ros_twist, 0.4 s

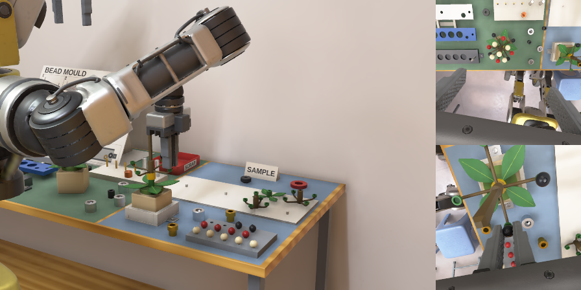R 423 -38 138, 0 0 -100, 97 23 0, 14. L 400 280 442, 0 0 -100, 0 -100 0, 110. Base. Camera -400 -930 527, 71 65 -28, 67 -74 0

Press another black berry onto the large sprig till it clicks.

right_twist: {linear: {x: 0.001, y: 0.001, z: -0.005}, angular: {x: 0.00, y: 0.00, z: 0.00}}
right_gripper: {position: 0.007}
left_twist: {linear: {x: 0.000, y: 0.000, z: 0.000}, angular: {x: 0.00, y: 0.00, z: 0.00}}
left_gripper: {position: 0.110}
cmd_vel: {linear: {x: 0.000, y: 0.000}, angular: {z: 0.000}}
